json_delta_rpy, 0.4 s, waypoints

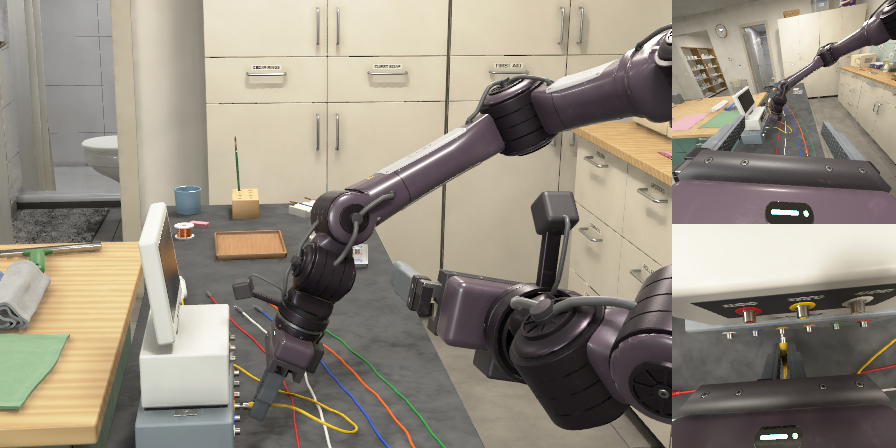R 575 -412 42, 42 -3 -91, -7 -100 0, 9. L 439 62 367, 3 -99 -10, -98 -1 -21, 110. Camera 683 824 641, -16 -95 -27, -99 17 0

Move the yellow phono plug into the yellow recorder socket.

{"right": {"position": {"x": 10.3, "y": -0.6, "z": 1.2}, "rotation": {"roll": 0.3, "pitch": -0.5, "yaw": -0.2}, "grip": 0.00}, "left": {"position": {"x": -0.2, "y": 0.2, "z": 0.4}}}
